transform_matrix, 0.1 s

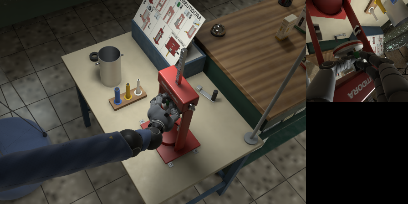R 970 -212 324, 29 86 -42, -76 47 44, 4, tips 0 -15 177, 15 15 178, -15 9 176. Base. Camera 847 -966 1387, 5 58 -81, 100 0 5
matrix: -0.579 -0.763 0.288 0.970 -0.192 0.470 0.861 -0.212 -0.793 0.443 -0.418 0.324; gripper: 0.004; thumb: 0.000 -0.015 0.177; index: 0.015 0.015 0.178; middle: -0.015 0.009 0.176
base: 0.000 0.000 0.000

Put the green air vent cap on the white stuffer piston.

matrix: -0.580 -0.762 0.288 0.973 -0.192 0.471 0.861 -0.211 -0.792 0.444 -0.420 0.323; gripper: 0.000; thumb: 0.000 -0.010 0.175; index: 0.015 0.006 0.175; middle: -0.015 0.008 0.176
